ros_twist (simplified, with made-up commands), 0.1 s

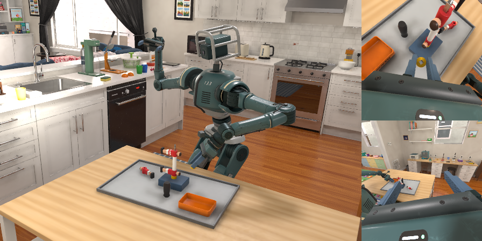R 298 -359 557, 67 74 -7, 73 -65 21, 110. L 410 414 124, 58 -28 -76, -43 -90 0, 25. Base. Camera 1136 1557 792, -47 -82 -32, -87 48 4

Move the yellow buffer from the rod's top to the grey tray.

right_twist: {linear: {x: 0.000, y: 0.000, z: 0.000}, angular: {x: 0.00, y: 0.00, z: 0.00}}
right_gripper: {position: 0.110}
left_twist: {linear: {x: -0.009, y: 0.121, z: -0.175}, angular: {x: -0.02, y: -0.02, z: -0.38}}
left_gripper: {position: 0.020}
cmd_vel: {linear: {x: 0.000, y: 0.000}, angular: {z: 0.00}}
